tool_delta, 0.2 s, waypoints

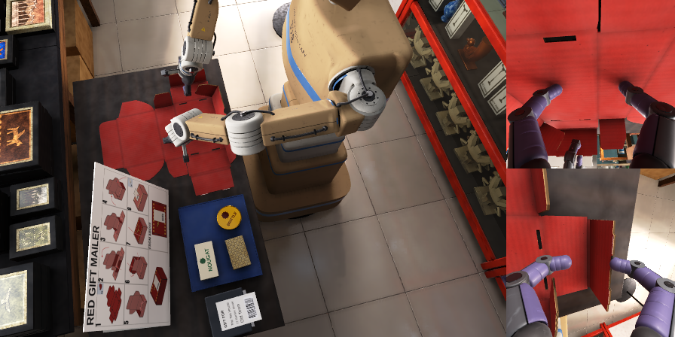R -210 1130 832, -26 91 32, -21 -38 90, 46, tips 0 -31 130, 0 31 130. L -196 1172 616, -10 91 40, -97 0 -24, 76, tips 0 46 146, 0 -47 146. Base. Camera 1191, 4 92 39, 100 -4 0

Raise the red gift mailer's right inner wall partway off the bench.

R500509504510500501493i500493499 L505498507500501500498t500500501i500501501 B500499500
